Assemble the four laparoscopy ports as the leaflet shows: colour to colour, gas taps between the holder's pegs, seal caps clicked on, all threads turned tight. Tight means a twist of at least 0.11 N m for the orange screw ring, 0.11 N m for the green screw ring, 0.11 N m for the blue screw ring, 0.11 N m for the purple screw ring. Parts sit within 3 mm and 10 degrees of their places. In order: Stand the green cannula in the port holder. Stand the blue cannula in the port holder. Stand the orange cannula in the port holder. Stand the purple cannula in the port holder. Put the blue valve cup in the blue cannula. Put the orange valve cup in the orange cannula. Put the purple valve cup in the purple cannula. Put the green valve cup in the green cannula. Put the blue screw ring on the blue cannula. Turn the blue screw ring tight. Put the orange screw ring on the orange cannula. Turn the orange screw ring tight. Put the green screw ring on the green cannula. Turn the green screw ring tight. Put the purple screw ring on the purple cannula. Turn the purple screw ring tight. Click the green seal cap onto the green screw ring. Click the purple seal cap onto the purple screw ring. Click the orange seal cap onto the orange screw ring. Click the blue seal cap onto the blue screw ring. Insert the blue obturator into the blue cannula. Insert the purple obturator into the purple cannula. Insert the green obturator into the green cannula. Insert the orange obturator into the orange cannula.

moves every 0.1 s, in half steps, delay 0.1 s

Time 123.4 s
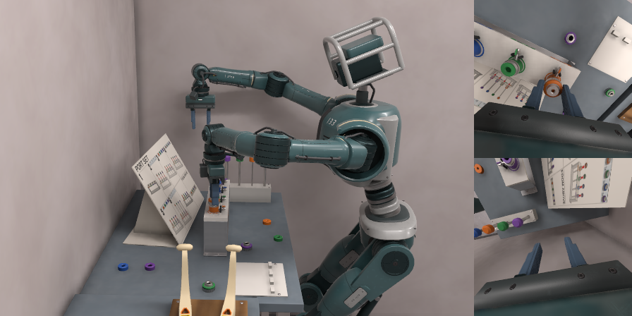C517 R465623739500600500400500500045e538581752 L484655625500600501508501400034e523592561

L498502499499620502500
L498502499499612502500e501502498
L498502499499570502500
L500502500500526500500
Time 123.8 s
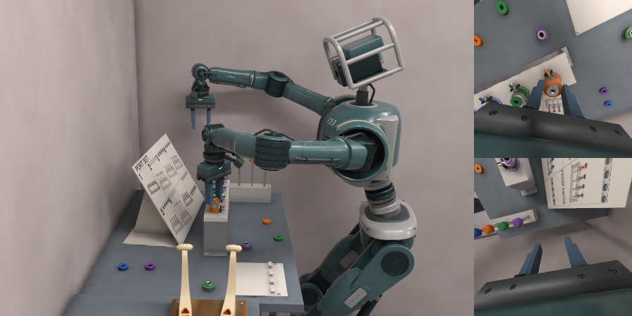C517 R465623739500600500400500500045e538581752 L484655625500600500433500426034e523593561

hold
hold
L500502500500500500510
L500502500500500500509
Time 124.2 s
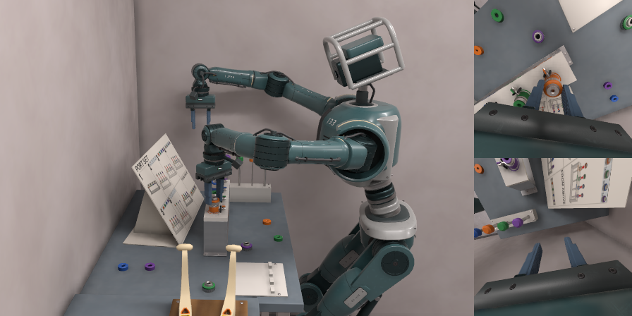C517 R465623739500600500400500500045e538581752 L484655625500600500430500429034e523593561

hold
hold
L500500500500492500500
L500500500500450500500
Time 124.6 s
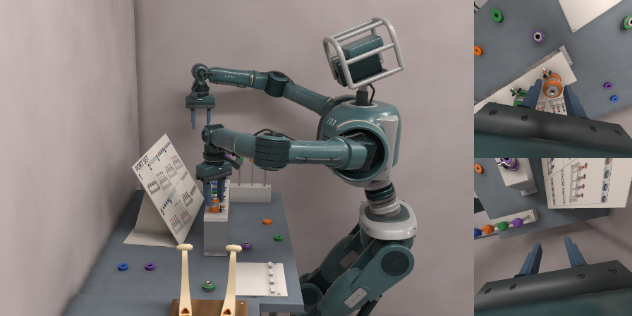C517 R465623739500600500400500500045e538581752 L484655625500600500430500428043e523593561

L500500500500406500500
L498500499500384500500
L498500499501378498500e502490501
L500500500501378498500
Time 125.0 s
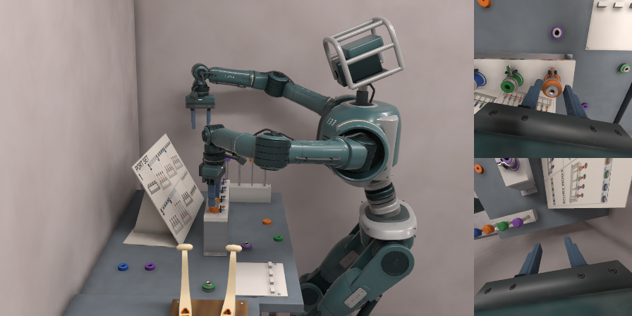C517 R465623739500600500400500500045e538581752 L484655624500600500490500401043e523593561

L501498503501378498500
L499500502500378500500
L500500500500378500500
L500500500501378498500e501486503
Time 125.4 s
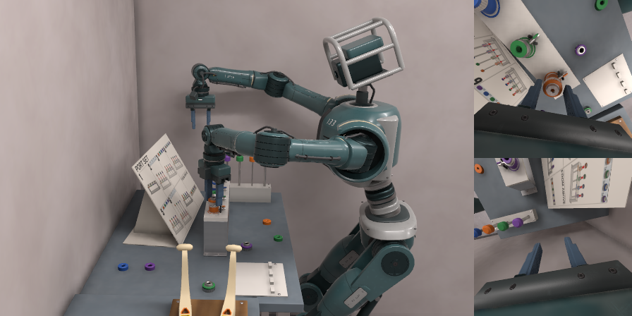C517 R465623739500600500400500500045e538581752 L484655625500600500571500430043e523591562

L500500500501378498500
L500500500501380498500
L502500501501378498500
L500500500501378498500
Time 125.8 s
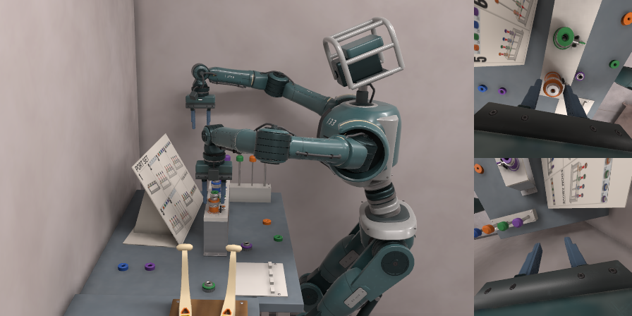C517 R465623739500600500400500500045e538581752 L484655625500600500599500511043e523589562

L500500500499378497500
L500500500498380499500e500486504
L500500500500380500500
L500500500500380500500
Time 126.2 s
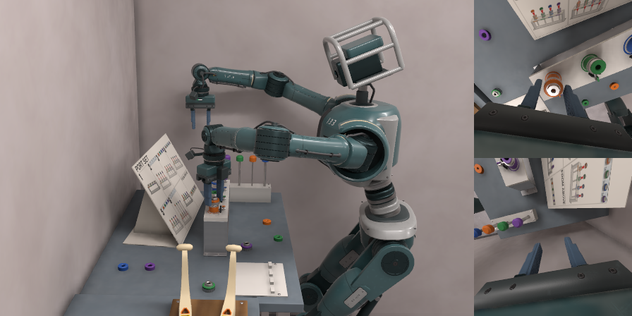C517 R465623739500600500400500500045e538581752 L484655625500600500554500584043e523588562

L498500499501378498500e500490504
L500500500501380498500
L500500500501380498500
L501500498501378498500e503484503
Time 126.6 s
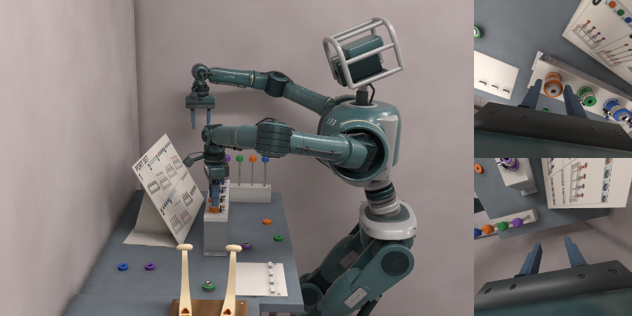C517 R465623739500600500400500500045e538581752 L484655625500600500469500595043e524586563

L498500499500386500482
L499498502498428499500
L500500500498474499500
L500500500500496500500
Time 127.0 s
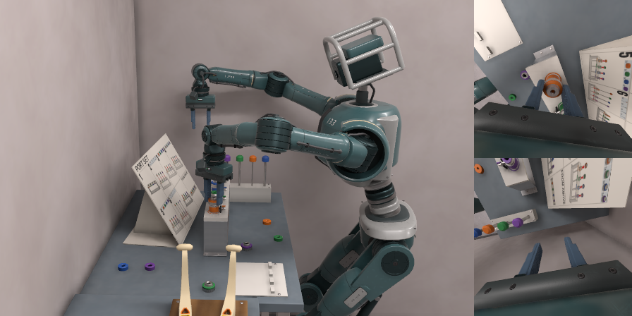C517 R465623739500600500400500500045e538581752 L484655625500600500418500557034e524583564

L500500500500508500500
L500500500500550500500
L500500500500596500500
L501500498500616500500
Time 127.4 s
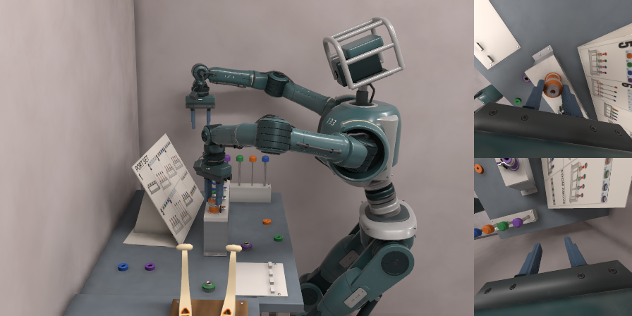C517 R465623739500600500400500500045e538581752 L484655625500600500434500575034e524584564

L501500498499620502500e500510496
L503500499499622502500
L503500499499624502500
L501500498500622500500e498508499
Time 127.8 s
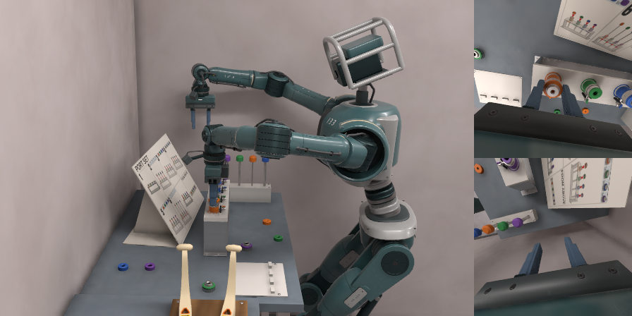C517 R465623739500600500400500500045e538581752 L484655625499600500516500599034e523586563

L501500498500622500500
L501500498498620499500
L501500498497622501500e497508501
L501500498499622502500
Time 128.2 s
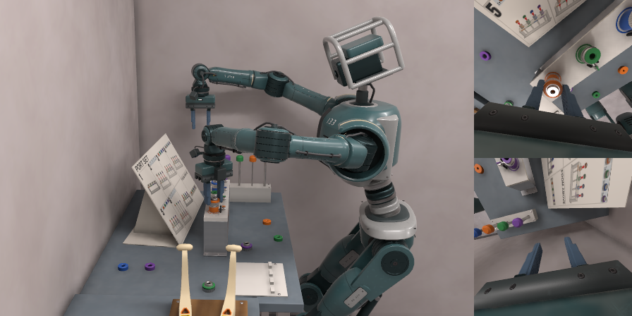C517 R465623739500600500400500500045e538581752 L484655625500600500587500549034e523589562

L500500500499624502500
L500500500500624500500e501502498
L500500500500622500500
L500500500499622502500
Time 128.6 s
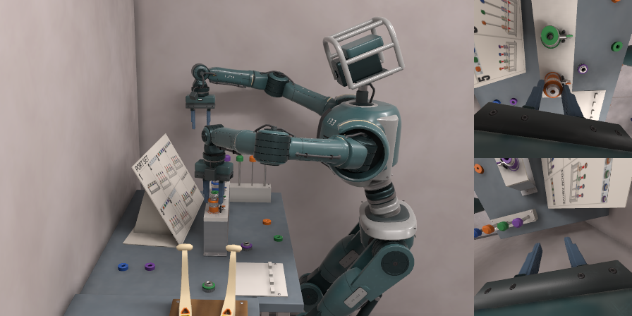C517 R465623739500600500400500500045e538581752 L484655625500600500592500462034e523590562

L501500498499622502500
L501500498499624502500e501504498
L500500500499622502500
L500500500499622502500
